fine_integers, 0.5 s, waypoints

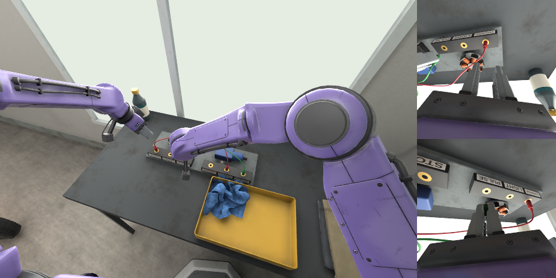R 530 127 820, 50 17 -85, -34 94 0, 9. L 565 278 882, 28 -19 -94, 56 83 0, 28. Base. Camera 128 6 1371, 65 4 -76, 7 -100 0
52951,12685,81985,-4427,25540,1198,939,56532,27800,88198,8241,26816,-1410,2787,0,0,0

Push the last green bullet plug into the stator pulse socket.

52823,13025,81189,-3618,24916,1226,0,56500,27755,88234,8244,26813,-1409,2787,0,0,-3
